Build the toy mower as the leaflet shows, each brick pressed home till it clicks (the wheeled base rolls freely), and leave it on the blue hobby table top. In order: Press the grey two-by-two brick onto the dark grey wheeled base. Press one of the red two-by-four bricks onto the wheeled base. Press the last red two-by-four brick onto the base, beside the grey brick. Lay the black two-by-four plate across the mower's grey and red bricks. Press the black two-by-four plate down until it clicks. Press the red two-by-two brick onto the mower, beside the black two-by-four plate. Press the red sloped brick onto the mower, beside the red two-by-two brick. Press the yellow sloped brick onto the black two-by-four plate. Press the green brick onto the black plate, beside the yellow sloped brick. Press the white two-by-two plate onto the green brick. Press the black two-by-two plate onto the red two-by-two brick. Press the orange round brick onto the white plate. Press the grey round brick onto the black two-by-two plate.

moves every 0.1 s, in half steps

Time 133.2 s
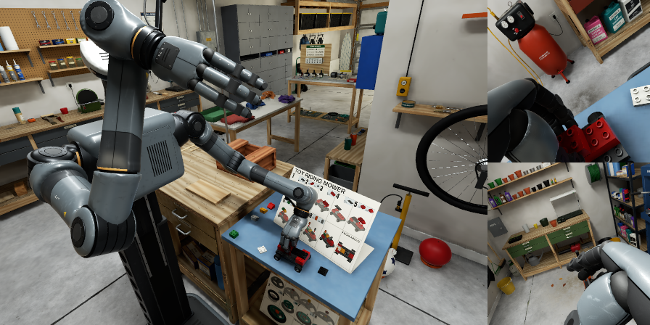C527 R495520360574557534542500409096t517487622i529606623m506607625r482607621e427579343 L533699442500600501564500577025t515475623i525434624m506433624r486457556e480631504

L500500500
L500496500
L498494499
L498494499
hold
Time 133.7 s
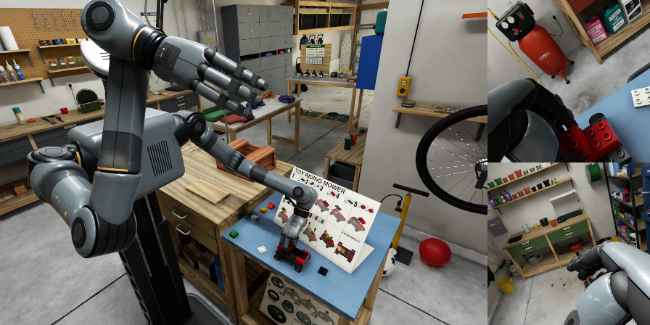C527 R495521360574557534542500409096t517487622i529606623m506607625r482607621e427579343 L533698442500600501564500577025t515475623i525434624m506433624r486457556e480630504

hold
hold
L500500500498498499500
L498500499497496498500
L497504501
L499508502
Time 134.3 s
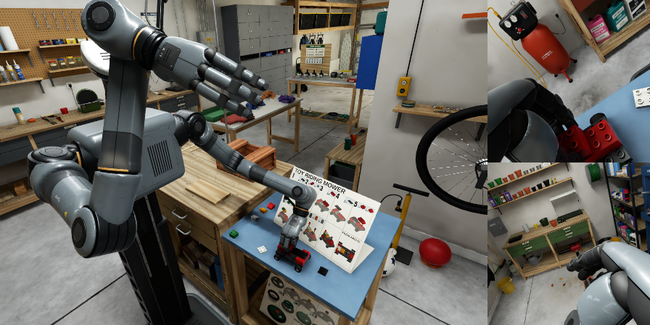C527 R495521360574557534542500409096t517487622i529606623m506607625r482607621e427579343 L533698442500600500562500578025t515475623i525434624m506433624r486457556e478631505

L500510500
L501510498
L498514499
L497518501500500500500
L496522502
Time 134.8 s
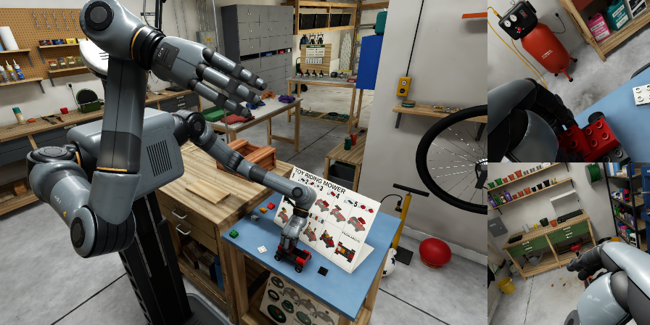C527 R495520360575557534542500409096t517487622i529606623m506607625r482607621e427579343 L533699442501600499562500578025t515475623i525434624m506433624r486457556e479631504

L496524502
hold
hold
L499516502
L496510502
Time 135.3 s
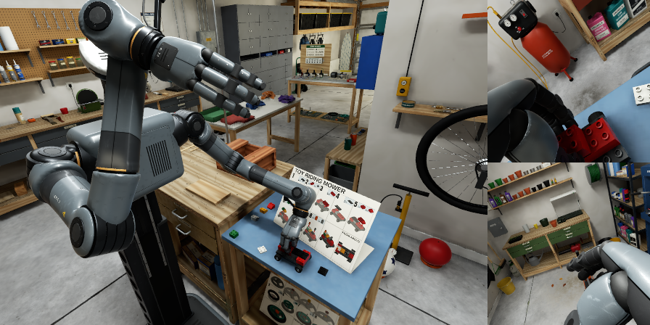C527 R494520360575557534542500409096t517487622i529606623m506607625r482607621e427579343 L533699442502600499562500578025t515475623i525434624m506433624r486457556e479631504

L497508501
hold
hold
hold
L497506501
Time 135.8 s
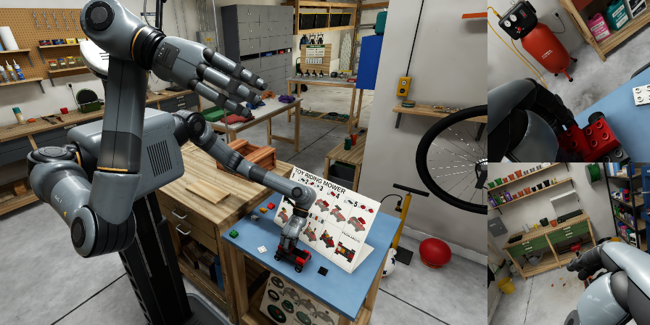C527 R495520360574557534542500409096t517487622i529606623m506607625r482607621e427579343 L533699442501600499562500578025t515475623i525434624m506433624r486457556e479631505

L497502501
L500498500
L500496500
L501494498
L502496497
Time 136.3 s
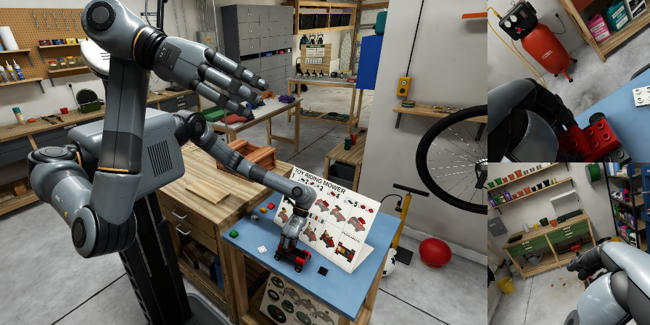C527 R495521360574557534542500409096t517487622i529606623m506607625r482607621e427579343 L533698442501600499562500578025t515475623i525434624m506433624r486457556e478631505

hold
hold
hold
L499500502
L496500502500498500500
hold
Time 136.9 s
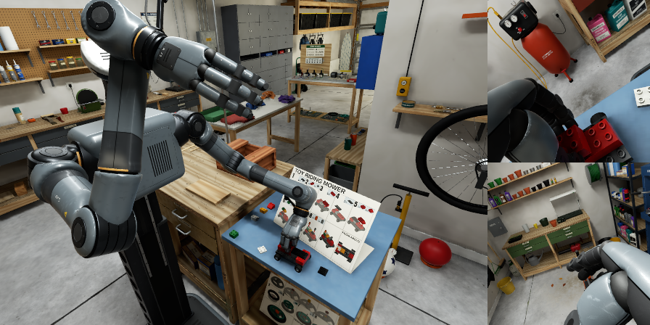C527 R495521360574557534542500409096t517487622i529606623m506607625r482607621e427579343 L533698442501600499562500578025t515475623i525434624m506433624r486457556e478631505

L499500502
L500502500
L500506500
L500510500
L500510500
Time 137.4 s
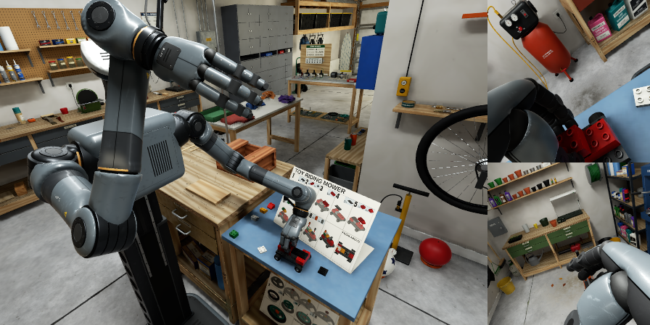C527 R495521360574557534542500409096t517487622i529606623m506607625r482607621e427579343 L533699442501600499562500579025t515475623i525434624m506433624r486457556e478631505

L499512502
L499514502
L499518502
L500520500
hold
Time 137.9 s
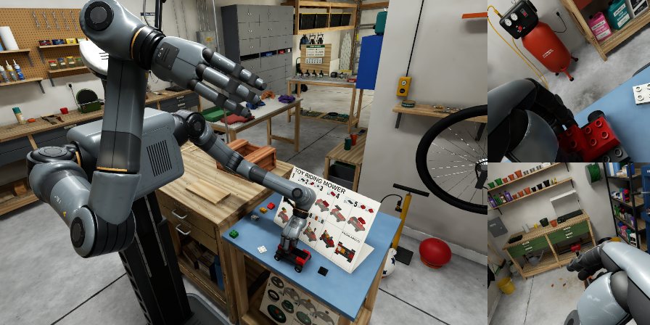C527 R495520360575557534542500409096t517487622i529606623m506607625r482607621e427579343 L533700441501600499562500579025t515475623i525434624m506433624r486457556e479631504

hold
L498508503
L498502503
L499500502
hold
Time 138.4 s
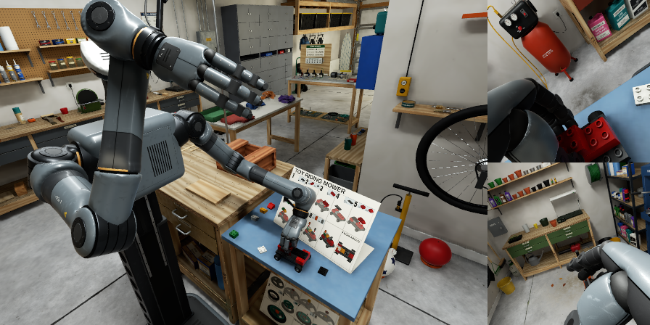C527 R495521360574557534542500409096t517487622i529606623m506607625r482607621e427579343 L533700442501600499562500579025t515475623i525434624m506433624r486457556e478631504

hold
hold
Lt505469489i499515496m500515494
Lt501489498i500505499m500505499
Lt500501500i500499500m500499500
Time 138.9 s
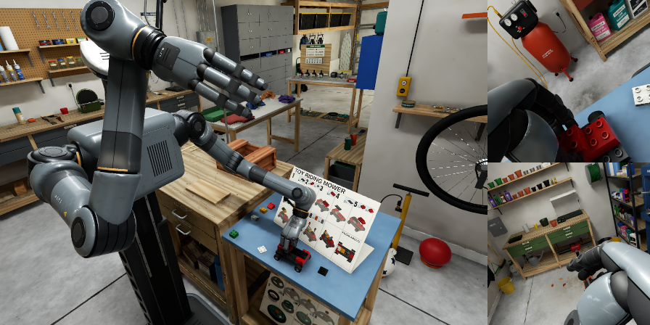C527 R495520360574557534542500409096t517487622i529606623m506607625r482607621e427579343 L533700442501600499562500579026t515475623i525433624m506432624r486457556e478631504

L500502500t500501500m500499500
Lt500501500i500498500m500499500
Lt500501500i500498500m500498500
Lt500506500i501494500m500494500r500501502
Lt502512500i501489500m500488500r500501505
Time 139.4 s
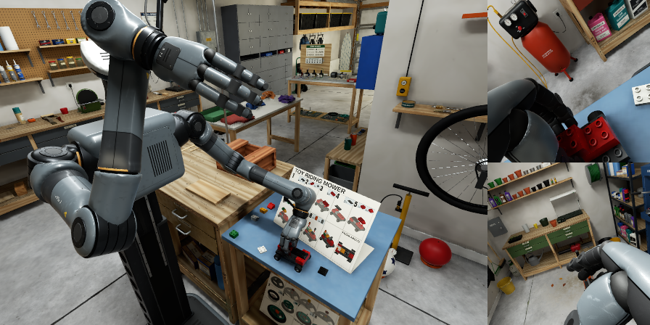C527 R495521360574557534542500409096t517487622i529606623m506607625r482607621e427579343 L533700442501600499562500579034t515479623i526429624m506428624r486458557e478631504

Lt502511500i501488500m500489500r500502506
Li501493500r500502506
Lt501502500r500501505
Li500499500r500500504
L496496502
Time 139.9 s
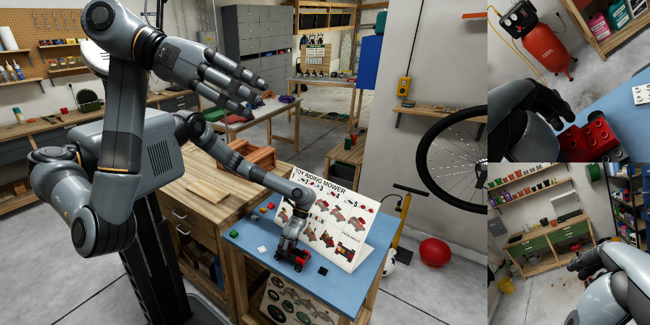C527 R495521360574557534542500409096t517487622i529606623m506607625r482607621e427579343 L533700442501600499562500579055t517489623i527418624m506418624r487460565e478631504

L484474516500498500500
L467452535500496500500
L444456561500486500500
L427472583500476500500e402490581
L422488597500468500500e383486578
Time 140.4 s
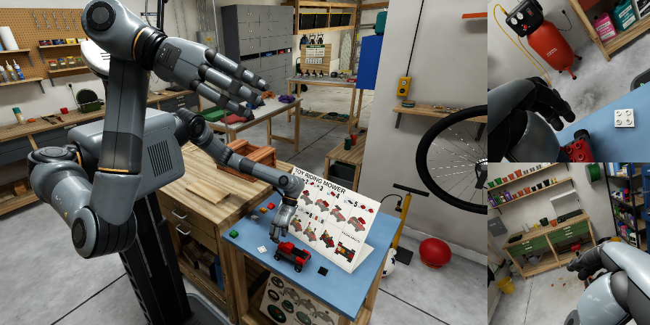C527 R495521360574557534542500409096t517487622i529606623m506607625r482607621e427579343 L523692454501600500554500584055t517489623i527418624m506417624r487460566e464629519

L427494601500462500500e376478566
L437498604499456502500
L448500610501450503500
L461498616502446501500
L474498617502444501500
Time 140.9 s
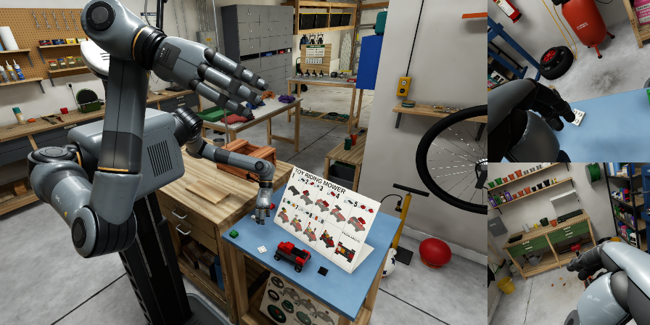C527 R495521360574557534542500409096t517487622i529606623m506607625r482607621e427579343 L507691483501600500514500599055t517489623i527418624m506417624r487460566e432621532

L492500620500444500500
L510504618500442500500
L529510614502442501500
L547518609502442501500
L561528599500446500500
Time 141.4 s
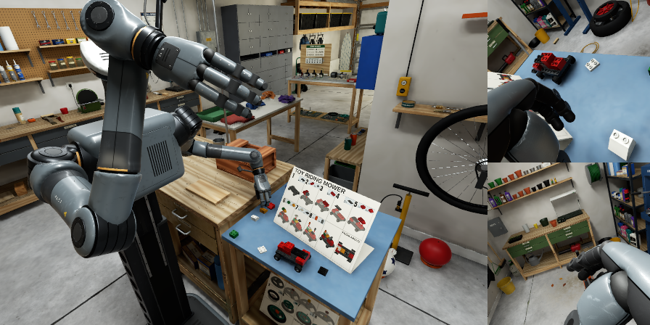C527 R495521360574557534542500409096t517487622i529606623m506607625r482607621e427579343 L511692514500600500461500592055t517489623i527418624m506417624r487460566e421619531

L569536587501450498500
L565544568503462499500
L552546547503474499500
L530530523503486499500
L511512505
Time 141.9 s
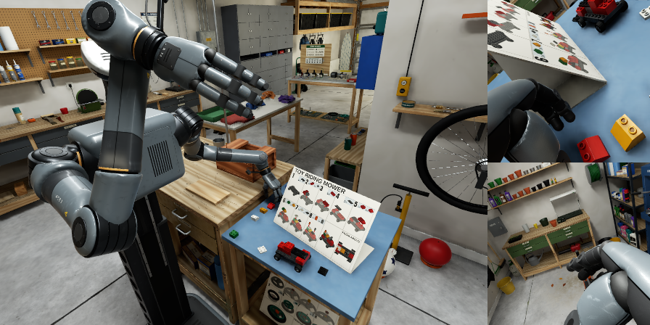C527 R495521360574557534542500409096t517487622i529606623m506607625r482607621e427579343 L526702530500600500434500575055t517489623i527418624m506417624r487460566e432624529

hold
hold
hold
hold
L494524494t500494500i500505500m500505500
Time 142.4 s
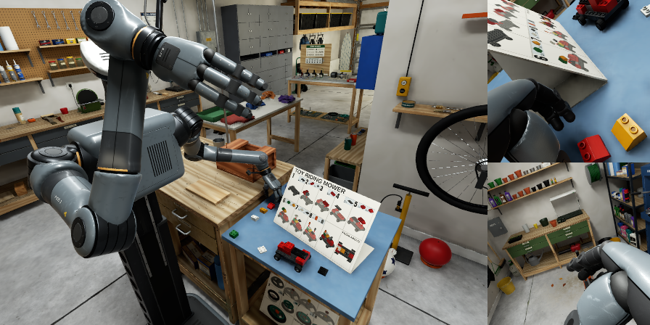C527 R495521360574557534542500409096t517487622i529606623m506607625r482607621e427579343 L526703530500600500434500575055t517489623i527418624m506417624r487460566e432624529

L489546488
L490550491i500505500m500505500
L494540494t500496500i500505500m500505500
L498522499t500496500i500504500m500505500
L500508500i500504500m500505500
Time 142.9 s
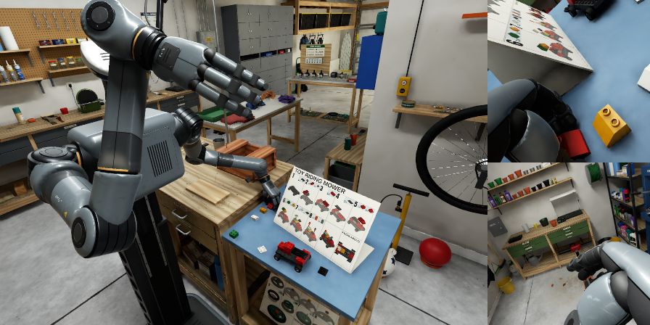C527 R495521360574557534542500409096t517487622i529606623m506607625r482607621e427579343 L524713528500600500434500575040t517482623i526425624m506426624r487460566e433628526

Lt500496500i500504500m500505500
Lt500496500i500504500m500505500
Lt500496500i500504500m500505500
Lt500496500i500504500m500505500
Lt500501500i500504500m500501500
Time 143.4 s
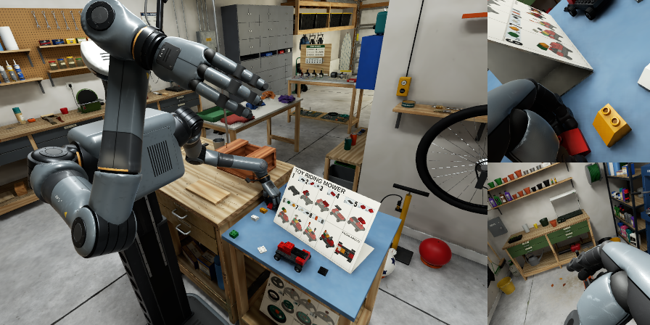C527 R495521360574557534542500409096t517487622i529606623m506607625r482607621e427579343 L524713528500600500434500575030t517478624i526431624m506432625r487460566e433628526

Li500501500m500499500
Lt500493499i500501500m500503499
Lt501484497i500504499m500507498r500500497
Lt501480495i499507498m500510497
Li499508498r500500497
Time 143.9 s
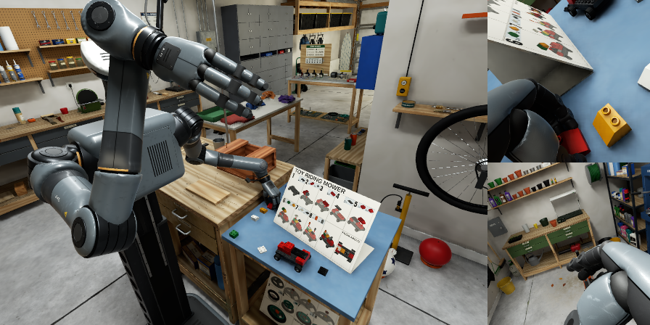C527 R495521360574557534542500409096t517487622i529606623m506607625r482607621e427579343 L524713528500600501434500575027t517476623i525432625m506433625r487460564e433628526

L499494497i499509497m500511496r500500497
L494468491500504500500i499509498r500500497
L487438479500510500500t502482496r500500497
L475422459501524498500
L466422436504538498500r500499497
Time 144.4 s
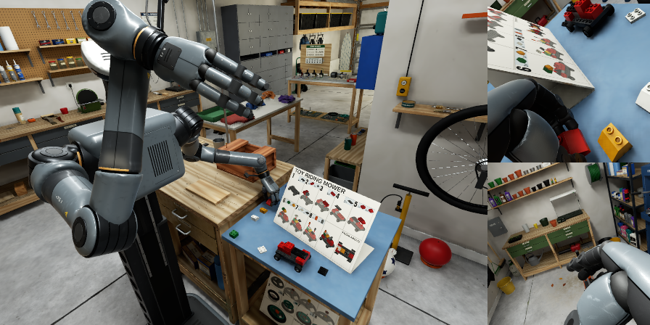C527 R495521360574557534542500409096t517487622i529606623m506607625r482607621e427579343 L521702523501600501441500581026t517476623i525433625m506433625r487460560e427624528

L467434417506548499500e478478514
L476450407504552501500
L494468402503554502500r500499499
L509484400503556502500
L524496403502556504500
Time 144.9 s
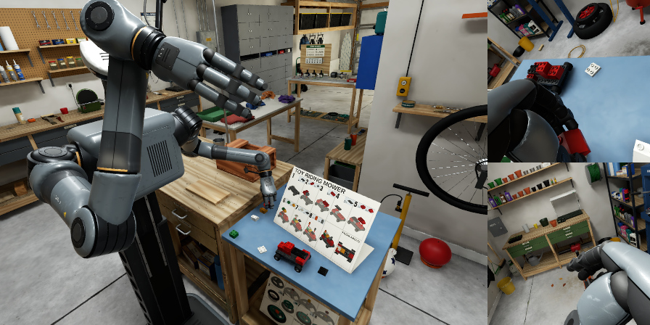C527 R495521360574557534542500409096t517487622i529606623m506607625r482607621e427579343 L517690499503600505485495599026t517476624i525433625m506433625r487458557e430620532

L530502405501556503500
L532504406499556504500
L530502405499556504500
L528498401497554505500
L522494396495552504500
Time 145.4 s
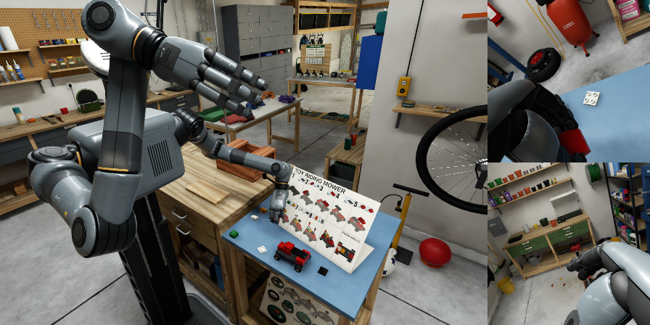C527 R495521360574557534542500409096t517487622i529606623m506607625r482607621e427579343 L525691473502600504536495593026t517476624i525433625m506433625r487458557e457624528

L515490392495550504500
L509492393495546504500
L506506410496534502500
L501520431497522501500
L499516463497510501500
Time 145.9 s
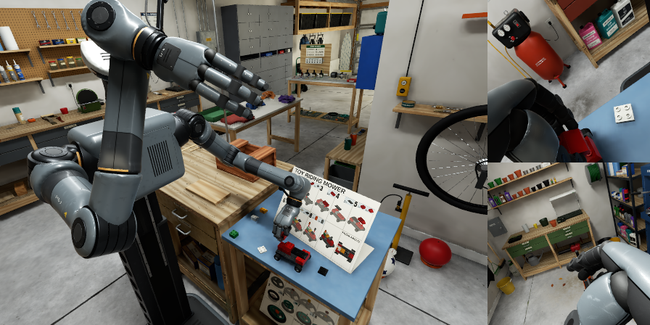C527 R495521360574557534542500409096t517487622i529606623m506607625r482607621e427579343 L527691448500600501567499574026t517476624i525433625m506433625r487458557e475628514

hold
L499500502
hold
Lt503478494i499511497m500512496
L499504502497500501500t504465486i499517494m500518492
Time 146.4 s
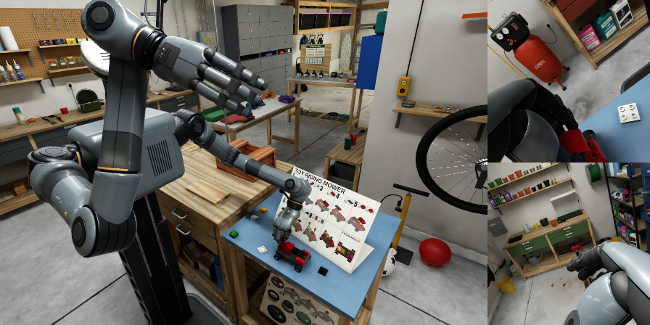C527 R495521361574557534542500409096t517487622i529606623m506607625r482607621e427579343 L527692447500600500568500573026t517476624i525433625m506433625r487458557e476628513

L497512505493500503500t505461483i498520493m500520491r500499500
L497522505t505460483i498521493m500521491
L499528502m500521490r500499499
L501522498
L501514498
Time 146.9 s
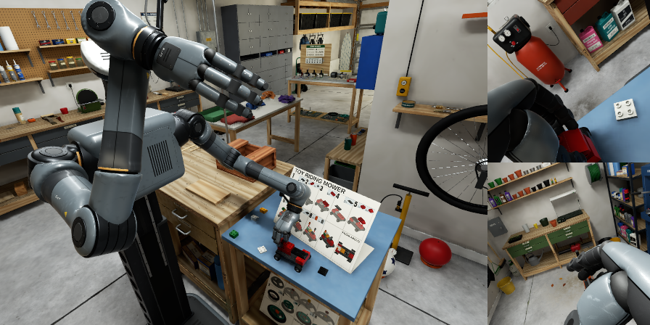C527 R495521360574557534542500409096t517487622i529606623m506607625r482607621e427579343 L527697447499600497568503573025t517475623i525433625m506434625r486457556e475629511

hold
hold
L500500500
hold
hold
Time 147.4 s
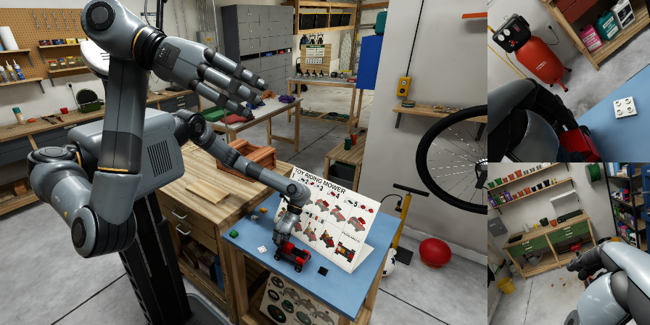C527 R495521360574557534542500409096t517487622i529606623m506607625r482607621e427579343 L527698447499600497568503573025t517475623i525433625m506434625r486457556e475629511

L500500500503500499500
L501500498
L501502498503502499500
L500508500
L500510500
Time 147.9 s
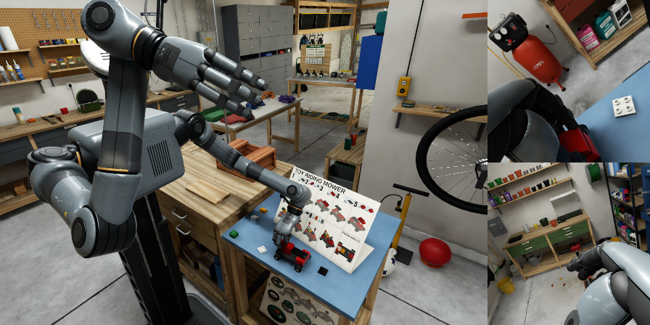C527 R495521360574557534542500409096t517487622i529606623m506607625r482607621e427579343 L527699447499600499569501573025t517475623i525433625m506434625r486457556e476629510

L500510500
L499514502
L499516502
L499518502
L499518502
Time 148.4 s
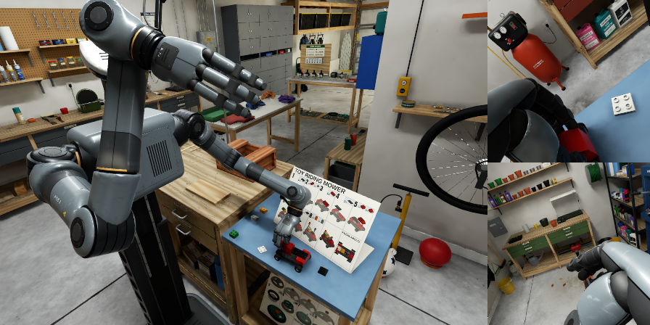C527 R495520360575557534542500409096t517487622i529606623m506607625r482607621e427579343 L527700447500600499568501573025t517475623i525433625m506434624r486457556e476630510

L499518502
hold
L499510502
L499504502
L499502502
